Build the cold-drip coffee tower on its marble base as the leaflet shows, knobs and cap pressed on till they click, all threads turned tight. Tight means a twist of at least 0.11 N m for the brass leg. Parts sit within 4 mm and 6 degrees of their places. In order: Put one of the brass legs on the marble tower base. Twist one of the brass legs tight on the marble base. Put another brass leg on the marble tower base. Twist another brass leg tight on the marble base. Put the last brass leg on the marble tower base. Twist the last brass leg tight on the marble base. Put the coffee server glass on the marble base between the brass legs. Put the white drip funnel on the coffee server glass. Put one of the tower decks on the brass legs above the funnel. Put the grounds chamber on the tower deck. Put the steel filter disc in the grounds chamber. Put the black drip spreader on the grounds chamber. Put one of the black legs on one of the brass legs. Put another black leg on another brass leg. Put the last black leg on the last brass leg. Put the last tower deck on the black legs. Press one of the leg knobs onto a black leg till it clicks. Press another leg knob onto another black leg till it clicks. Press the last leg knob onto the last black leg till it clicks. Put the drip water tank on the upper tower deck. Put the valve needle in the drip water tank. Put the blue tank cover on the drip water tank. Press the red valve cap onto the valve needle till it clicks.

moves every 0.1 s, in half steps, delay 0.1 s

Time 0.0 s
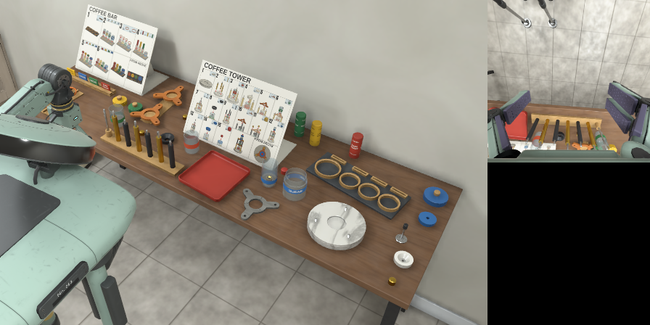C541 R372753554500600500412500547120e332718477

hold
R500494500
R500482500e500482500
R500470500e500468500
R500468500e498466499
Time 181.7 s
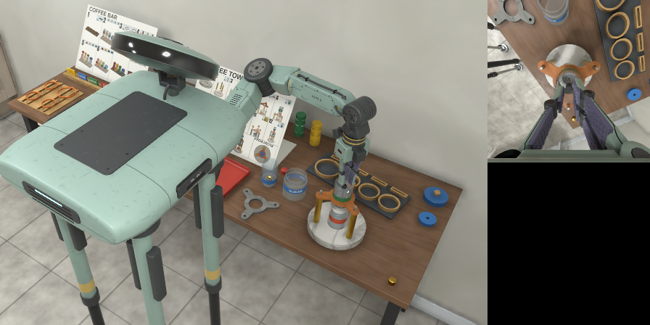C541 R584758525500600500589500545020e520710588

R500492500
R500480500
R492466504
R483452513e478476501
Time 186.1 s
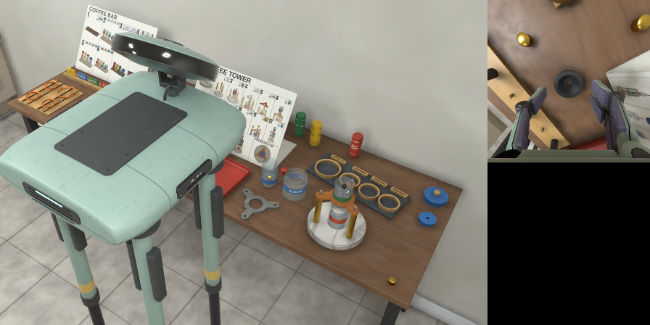C541 R432801636500600500589500545076e389746556

hold
hold
hold
R500508500
R497516501
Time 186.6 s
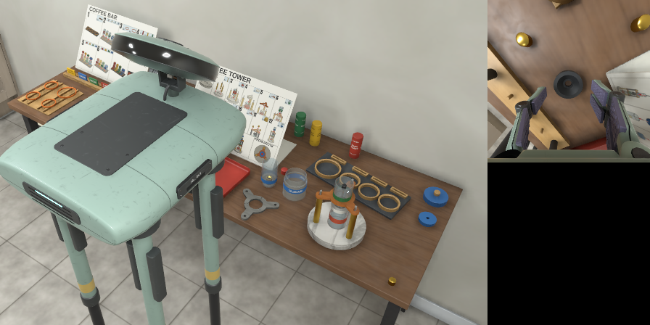C541 R432802636500600500589500545076e389746556

R497524501
R498528499e499506497
R500524500
R499514502500500500473
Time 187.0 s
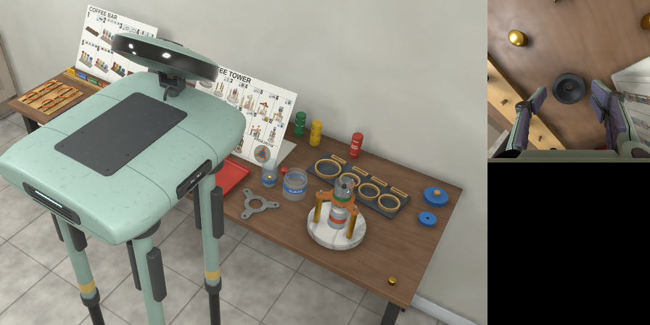C541 R431807636500600500589500545076e389748556

R500510500
hold
R500502500
hold
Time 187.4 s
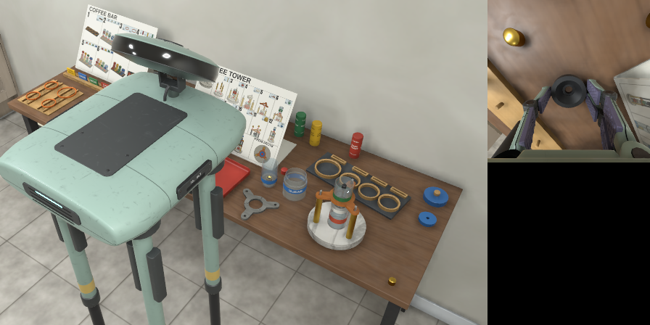C541 R431809636500600500589500545056e389749556

hold
hold
R500486500
R500472500
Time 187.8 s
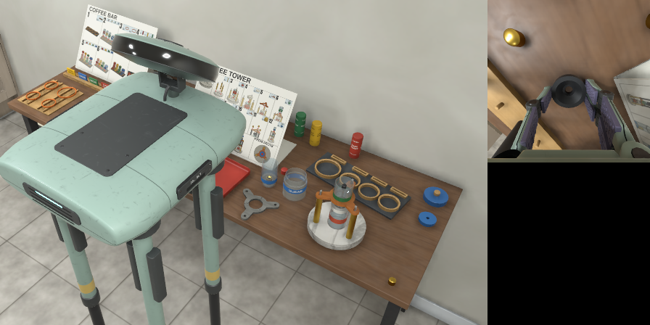C541 R431808636501600500589500545056e389748556

R500464500
R500466500
R500480500
hold
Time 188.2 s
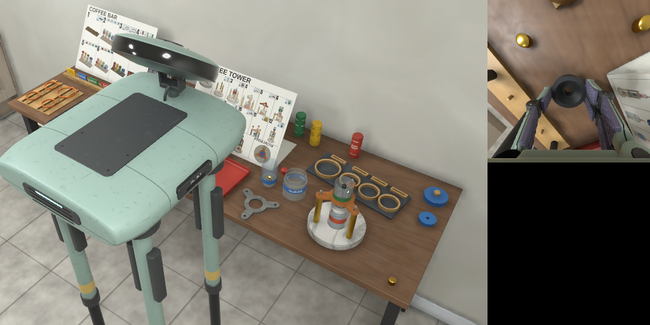C541 R431801636501600500589500545056e389746556

hold
R501486498
R506470496
R519448487e501468498
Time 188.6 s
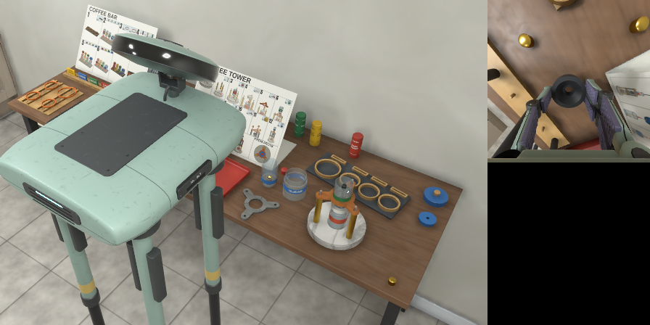C541 R432798636500600500589500545056e389744556

R539434473e501462498
R562428453e503460499
R584432439e504464501
R595446431e508464507
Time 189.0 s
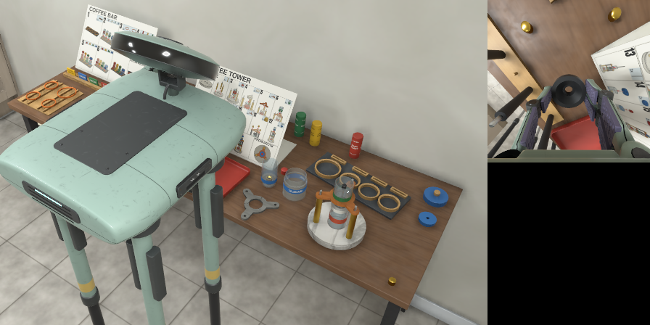C541 R444784627500600500589500545056e390736556

R603454427e512466515
R605460426e516466522
R606464424e521466530
R606468424e527466539
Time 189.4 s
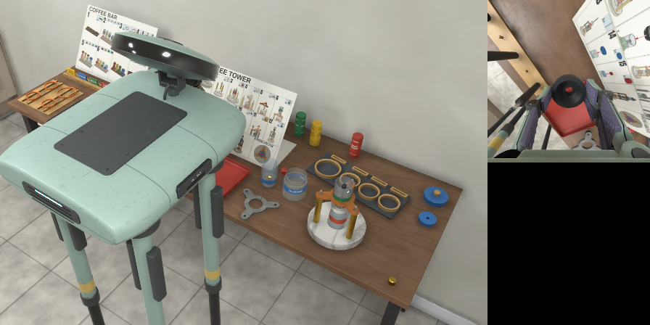C541 R466774611500600500589500545056e393728560

R608468422e537458546
R606468424e547450549
R606468424e556448555
R608468424e566444556
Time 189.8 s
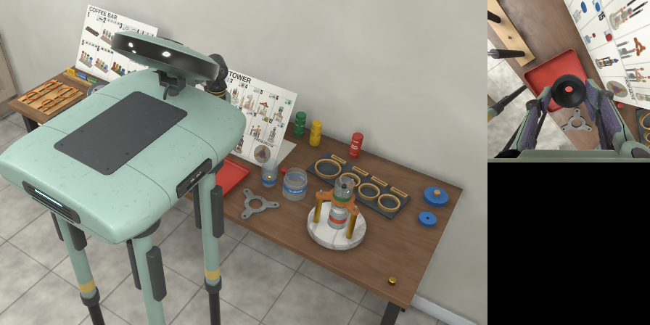C541 R489767594500600500589500545056e403717570

R608468422e580460571
R608468422e593474580
R608466422e610486588
R606468424e625496586
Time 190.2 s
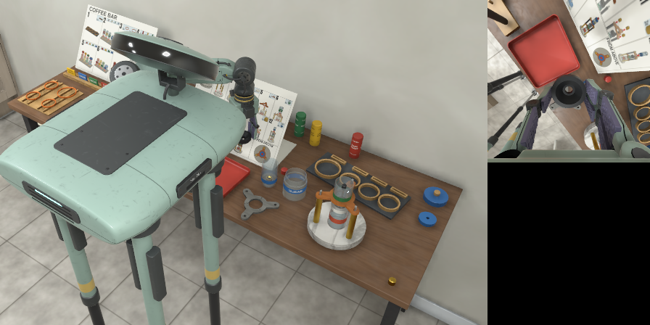C541 R509761580500600500589500545056e416710582

R608468422e643500582
R608468424e649490560
R608468424e654490543
R606468424e662500531
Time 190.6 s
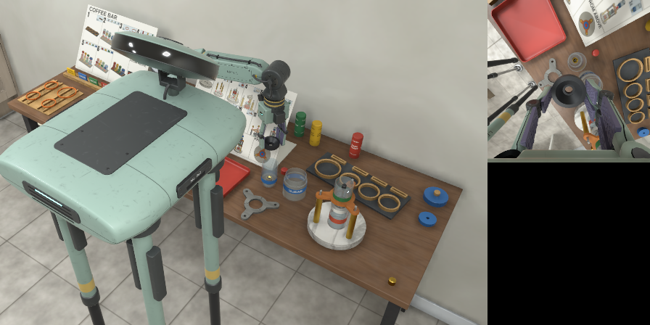C541 R532754563500600500589500545056e446708598

R606468424e657490510
R606470424e654490493
R608470422e649488478
R608476424e644500468
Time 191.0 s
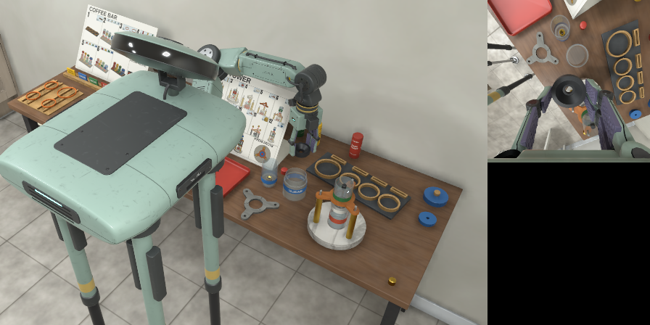C541 R554747547499600500590501545056e480706601

R606482424e635502457
R597498431
R586512440
R563528458
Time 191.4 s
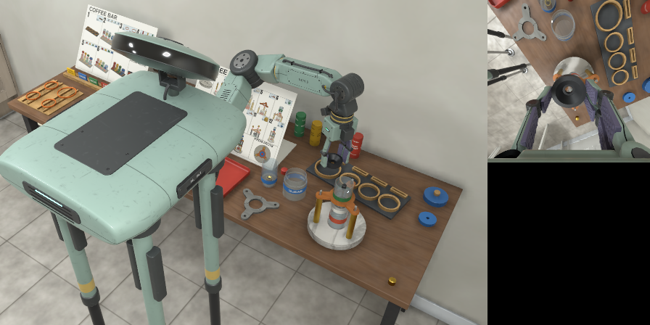C541 R578746529499600500589501545056e514705589

R541538474
R521536488e517508493
R509528497
R502516501
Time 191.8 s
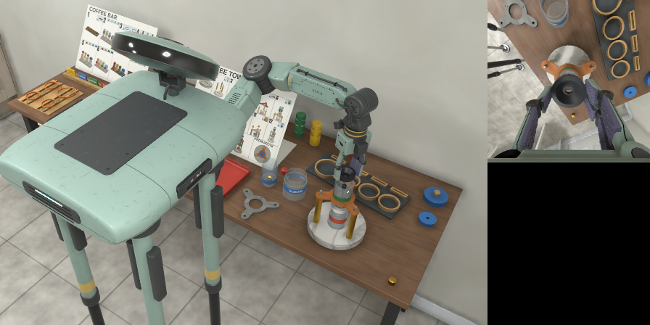C541 R584753525500600500589500545056e519707587

R500510500
hold
hold
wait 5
R500504500498500499500
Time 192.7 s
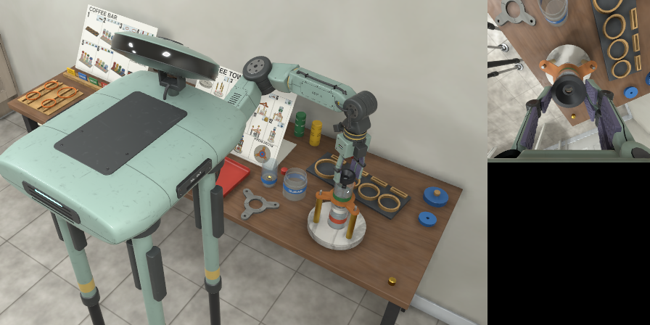C541 R584754525501600500589500545056e519708587

R501508498492500497500
R501510498487500494500
R500508500487498494500
R497506501489498494500
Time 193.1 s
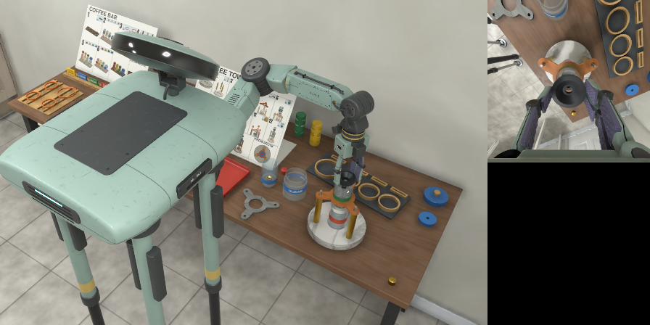C541 R584756525504600493589500545056e518711590

R500504500493500496500
R499504502
R499504504
R499504504
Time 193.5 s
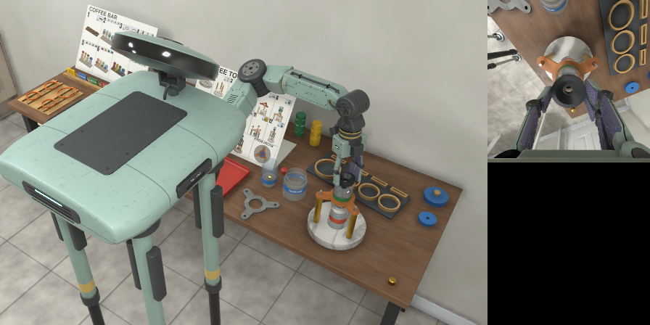C541 R584757525506599489589500545056e516714592

R499504502503500503500
R500506500507500504500
R501506498511500506500
R501504496513500504500
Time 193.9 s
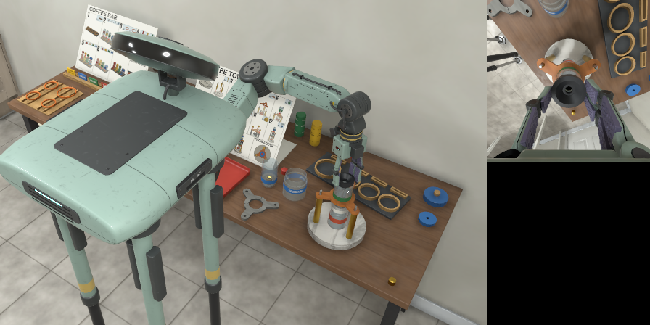C541 R584758525503600494589500545056e518713591

R501504496511500504500
R501504498508500503500
Re502492494
hold
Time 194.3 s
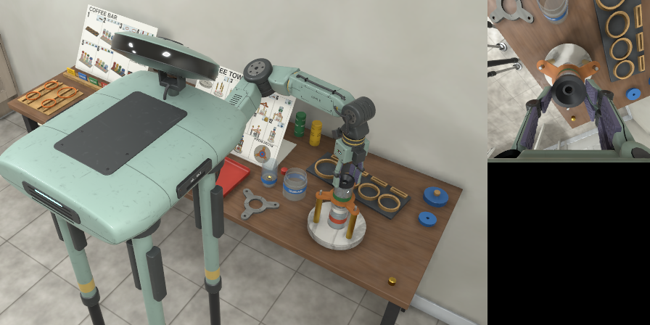C541 R584759525501600499589499545056e520711588

hold
R500500500499500502512
hold
hold
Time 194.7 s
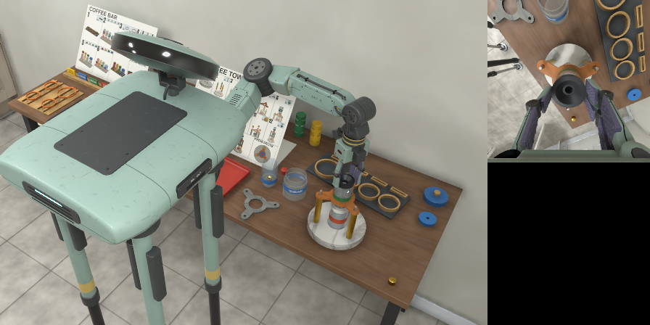C541 R584759525500600499589500545061e520710588

hold
hold
hold
R500496500
R500486500
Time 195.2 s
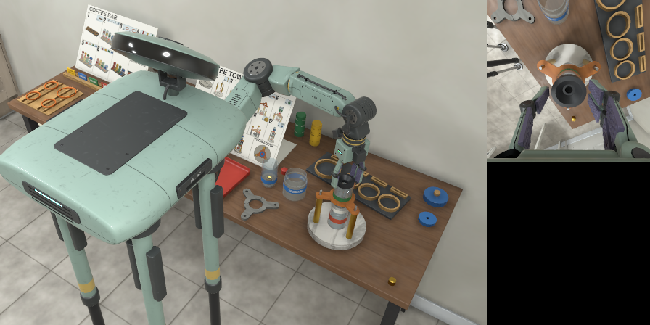C541 R584758525500600499589500545068e520710588

R499470502
R494452504
R483442513e477472501
R461448527e455474514
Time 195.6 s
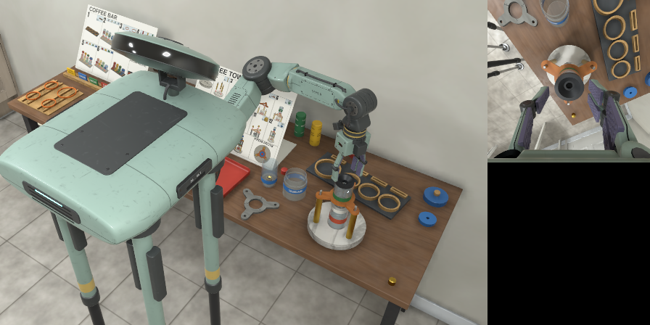C541 R582749526500600499589500545068e518706587

R441456544500500500470
R427472556
R420486562e416510543
R416496562e408516543
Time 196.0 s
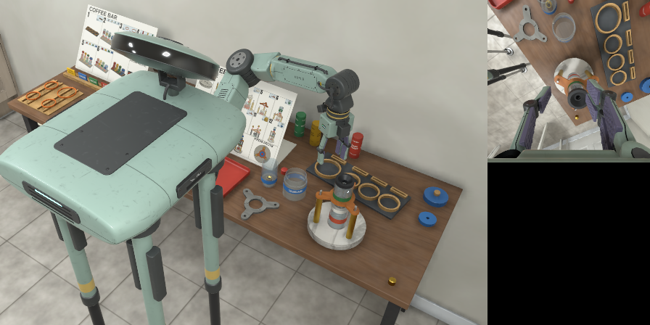C541 R567742537501600499589499545054e502706596

R415502564e409524539
R413508564e405532538
R413510564e405536531
R414512562e398530521
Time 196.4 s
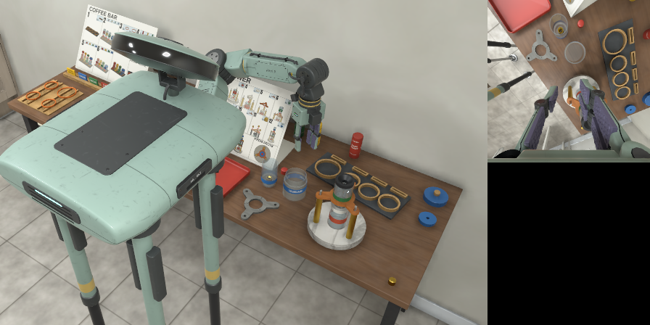C541 R549743551501600499589499545038e481712604

R414512560501500503500e382512507
R411512557e366496491
R408512555e362496479
R404512552e361502468
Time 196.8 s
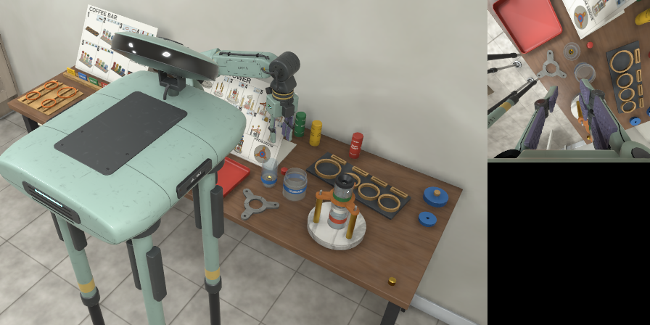C541 R532746562501600500589499545038e461714604

R407512551e365502455
R404512548e369506443
R405512544e378510436
R404512542e383508423
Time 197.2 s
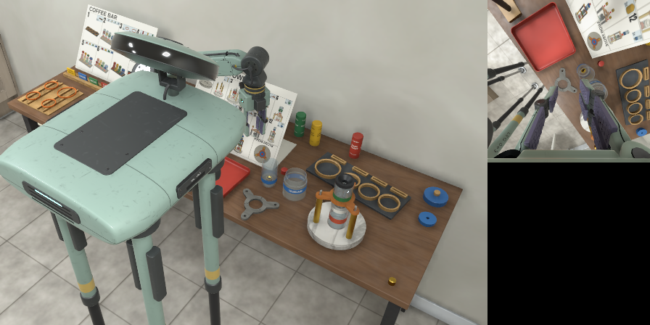C541 R512748572501600499589499545038e431715595

R400510540e384500404
R399510536e398504400
R400512534e410500392
R401512530e421494383
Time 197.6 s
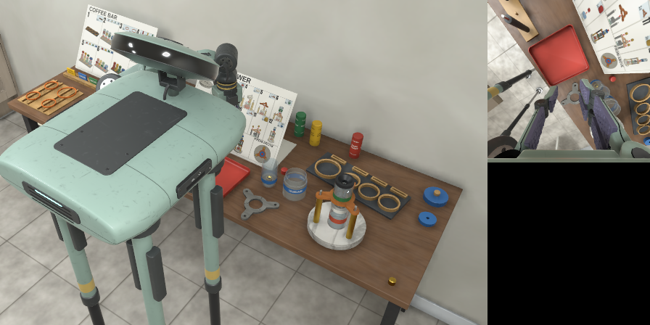C541 R488751582501600499589499545038e402717570

R397512529e433494378
R397514529e448496384
R397518529e458504393
R402522528e469508405
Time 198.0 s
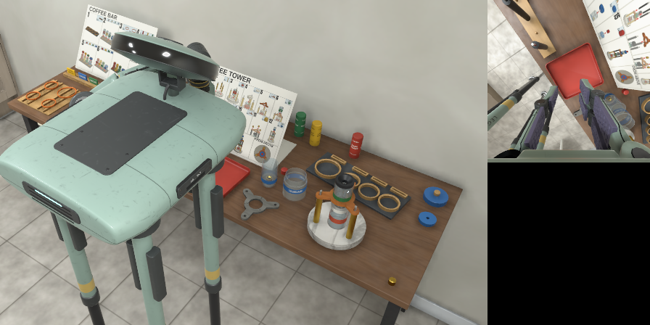C541 R466754588501600499589499545038e390717545

R404530527e474526426
R410540524e471572461
R421548522e473606491
R446554518e482602502
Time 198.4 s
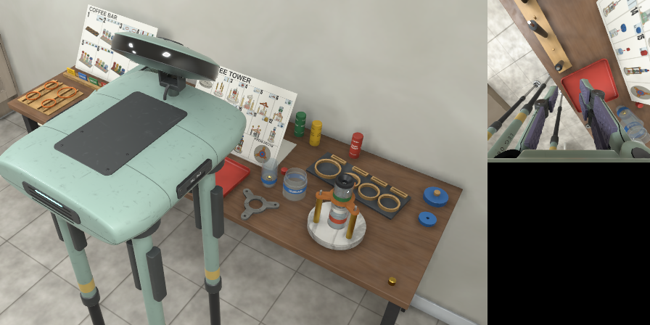C541 R448761592501600499589499545038e385725535

R468552513e491578503
R487538506e496552505
R497524501e499536508
R502514501
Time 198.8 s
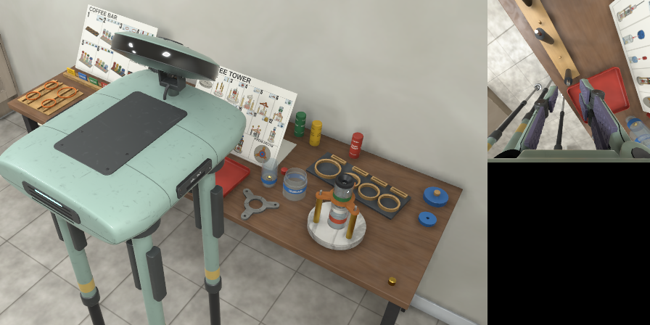C541 R442771594501600499589500545038e383744535

R499508502
R500504500
hold
hold
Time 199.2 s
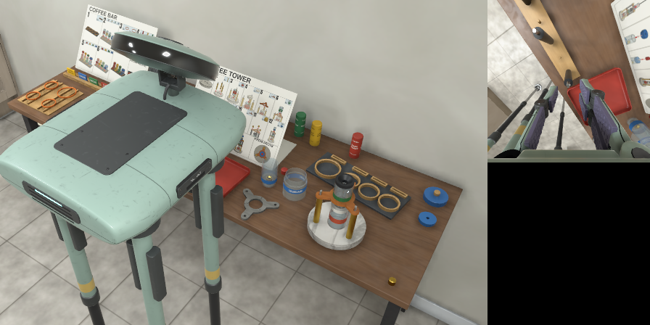C541 R442772594500600499589500545038e383745535

R500508500
R497520501
R497540501e499548497
R498554499e501560496
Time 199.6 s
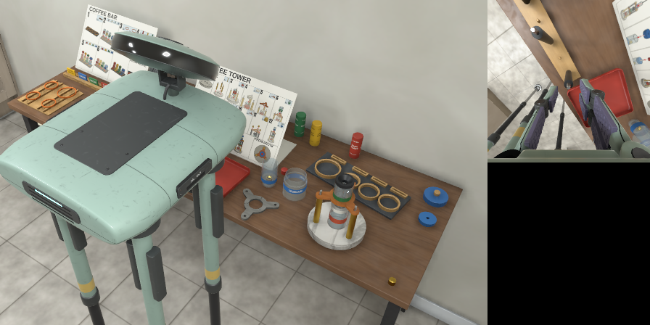C541 R442776594500600500589500545038e383750535

R500554500e503564497
R500546500
R502536501e506540500
R500520500502500501474e506532500
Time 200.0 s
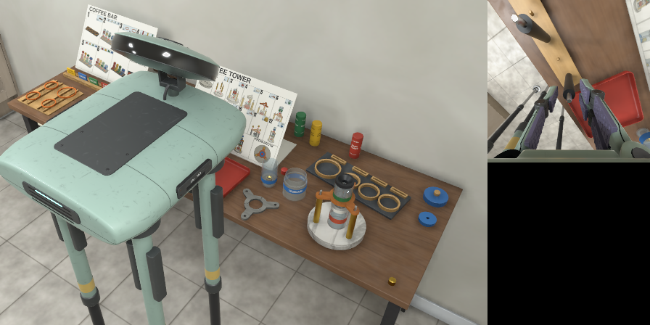C541 R442786594500600500589500545038e384761535

R500512500e504522499
R500506500
hold
hold
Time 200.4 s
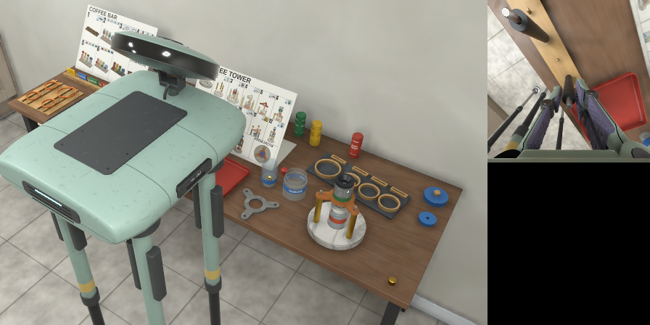C541 R442788594500600500589500545019e385764534

R500500500
hold
hold
hold
R500484500e494474498
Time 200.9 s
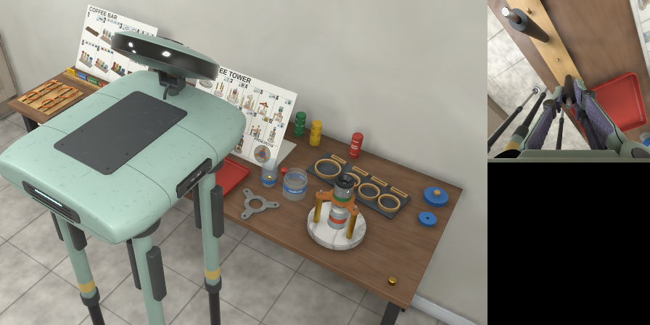C541 R442788594500600500589500545018e385764534

R500468500e493460502
R500462500e494464504
R500466500e496458501
R500480500
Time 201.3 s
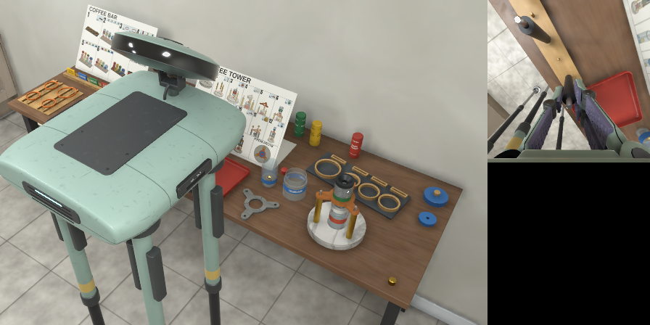C541 R442782594500600500589500545018e383755535

hold
hold
R500500500
R500496500
